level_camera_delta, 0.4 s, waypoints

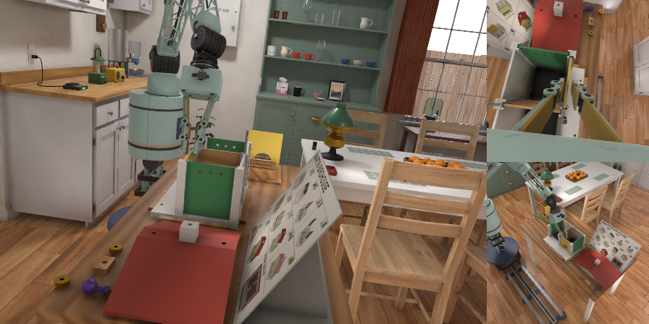R -124 302 1133, -4 90 -42, -100 0 8, 20. Base. Camera 496, 3 28 96, 99 -11 0

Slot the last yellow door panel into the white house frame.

R500410510500501500500 B500501500
